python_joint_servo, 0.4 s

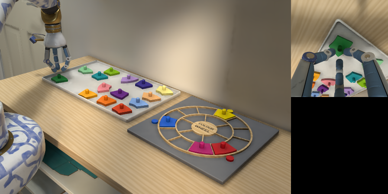R joints -43 58 -8 57 5 68 32, 532 374 61, 0 -6 -100, 100 8 -1, 22, tips 0 -19 147, 17 10 147, -16 9 146. Torso joints 526. Base. Camera -145 -703 543, 67 59 -44, 67 -74 3
arm.servo_j([-0.758, 1.011, -0.146, 1.001, 0.082, 1.179, 0.560])
arm.gripper.move(0.022)
arm.move_thumb(0.000, -0.019, 0.147)
arm.move_index(0.017, 0.010, 0.147)
arm.move_middle(-0.016, 0.009, 0.146)
torso.move(0.526)
base.move(0.000, 0.000, 0.000)

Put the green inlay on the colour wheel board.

arm.servo_j([-0.758, 1.013, -0.143, 1.009, 0.084, 1.162, 0.559])
arm.move_middle(-0.016, 0.010, 0.146)
